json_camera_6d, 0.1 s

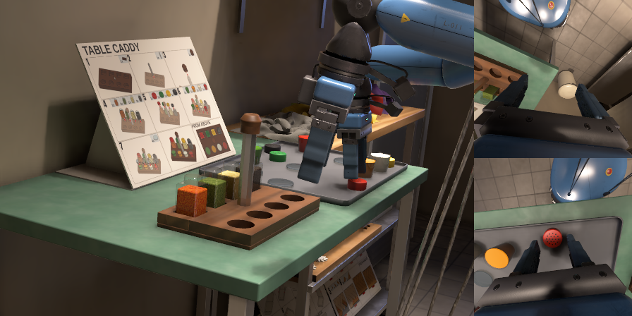R 247 25 1649, 3 98 18, -39 18 -90, 54. L 107 8 1091, -25 94 25, -20 20 -96, 94. Base. Camera 422, 8 -97 -23
{"right": {"position": [0.247, 0.025, 1.649], "rotation": [0.918, 0.038, -0.394, -0.395, 0.175, -0.902], "gripper": 0.054}, "left": {"position": [0.107, 0.008, 1.091], "rotation": [0.947, 0.289, -0.139, -0.202, 0.204, -0.958], "gripper": 0.094}, "base": [0.000, 0.000, 0.000]}

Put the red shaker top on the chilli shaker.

{"right": {"position": [0.245, 0.040, 1.652], "rotation": [0.918, 0.039, -0.394, -0.395, 0.176, -0.902], "gripper": 0.054}, "left": {"position": [0.107, 0.008, 1.091], "rotation": [0.947, 0.289, -0.139, -0.202, 0.204, -0.958], "gripper": 0.094}, "base": [0.000, 0.000, 0.000]}
